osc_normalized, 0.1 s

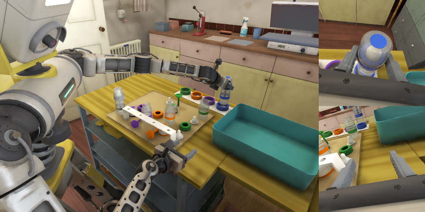R 464 58 61, 71 68 -19, 69 -73 0, 72. L 737 402 146, 72 44 -54, 52 -85 0, 55. Base. Camera 337 -503 603, 4 85 -53, 100 -6 -2

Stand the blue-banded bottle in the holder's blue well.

[0.000, 0.000, 0.000, 0.000, 0.000, 0.000, -0.30, -0.008, -0.001, -0.040, 0.000, 0.000, 0.000, 0.14, 0.000, 0.000, 0.000]
